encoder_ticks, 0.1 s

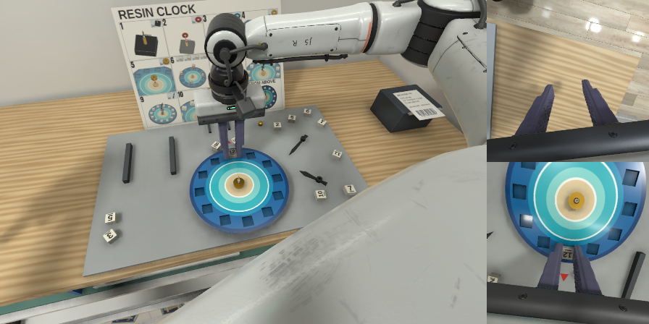R joints 90 46 -95 104 -91 85 -102, 455 -209 51, 0 0 -100, 34 94 0, 19. L joints 110 52 -110 89 -78 86 -142, 505 316 127, 1 0 -100, -5 100 0, 50. Torso joints 365. Base. Head -32 52. Camera 134 -40 477, 52 -33 -79, -53 -85 0
3072,2575,964,3231,1011,3012,885,19,3298,2635,794,3064,1162,3022,435,50,365,0,0,2048,1685,2640

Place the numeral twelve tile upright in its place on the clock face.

3068,2574,962,3230,1008,3009,884,9,3298,2634,794,3063,1162,3022,435,50,365,0,0,2048,1685,2640
